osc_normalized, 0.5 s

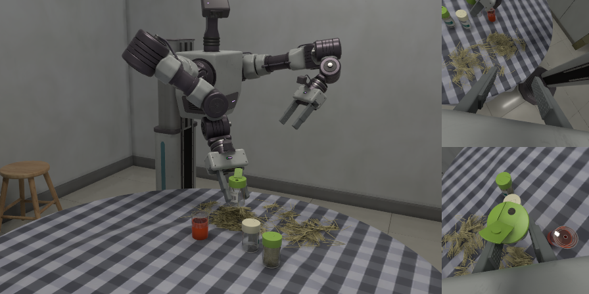R 403 -526 110, 52 -44 -73, -64 -77 0, 42. L 427 -169 251, -43 -50 -75, -75 66 0, 70. Camera 801 -1477 546, -41 87 -27, 90 43 2

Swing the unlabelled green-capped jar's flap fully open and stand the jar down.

[-0.035, -0.204, -0.266, 0.001, 0.002, -0.408, 0.36, 0.002, 0.002, 0.000, 0.000, 0.000, 0.000, -0.34]
